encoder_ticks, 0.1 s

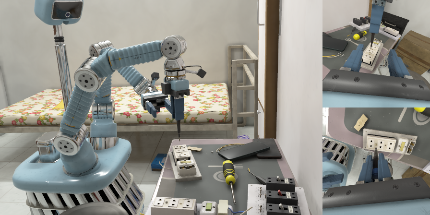R joints 3 24 -1 55 -20 99 140, 535 -370 161, 0 0 -100, 53 -85 0, 14. L joints -78 38 -40 106 135 31 44, 470 -279 149, 48 -85 -21, -87 -49 0, 58. Torso joints 182. Camera 671 -1383 474, -18 95 -27, 98 16 -7
2082,2316,2032,2675,1824,3176,3641,14,1164,2476,1594,3260,3587,2406,2550,58,182

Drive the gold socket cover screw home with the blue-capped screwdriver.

2102,2314,2058,2691,1815,3164,3458,1,1169,2358,1638,3308,3411,2303,2652,61,182
